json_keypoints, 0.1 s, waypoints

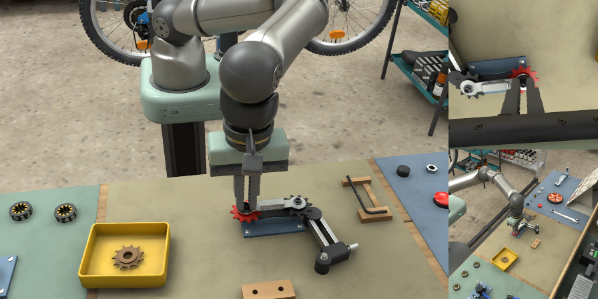R 635 76 933, 0 0 -100, -4 -100 0, 8. Base. Camera 1128 -21 1426, -78 10 -62, 13 99 -1
{"arm": {"points": [634.7, 75.8, 1053.0, 635.4, 90.1, 933.0, 634.4, 61.7, 933.0]}, "base": [0.0, 0.0, 0.000]}

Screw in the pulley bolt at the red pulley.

{"arm": {"points": [634.6, 75.7, 1053.5, 635.3, 95.0, 933.5, 634.4, 56.6, 933.5]}}
